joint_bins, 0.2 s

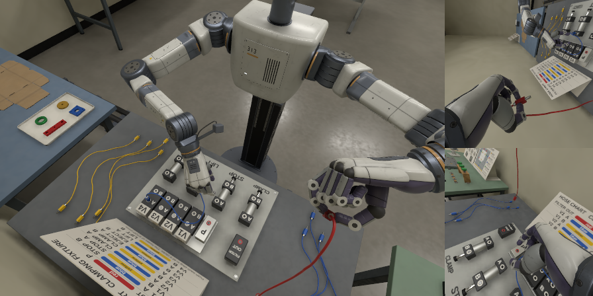R joints 72 29 -76 101 68 -57 42, 536 40 209, -20 28 -94, 82 57 0, 21, tips 15 22 124, 15 71 125, 7 43 74, -10 40 66, -21 39 60. L joints 102 56 -62 75 116 -75 -86, 634 302 552, 74 -12 -66, 12 99 -5, 2, tips 18 -34 106, 20 -57 108, 6 -45 62, -11 -43 55, -22 -42 51. Torso joints 764. Base. Camera 814 210 897, -51 -26 -82, -50 87 3

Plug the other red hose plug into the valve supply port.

129 126 128 131 120 125 142 55 128 128 128 128 128 128 128 128 128 128 128 128 128 128 128 127 129 137 142 140 121 126 0 128 128 128 128 128 128 128 128 128 128 128 128 128 128 128 128 128 128 128
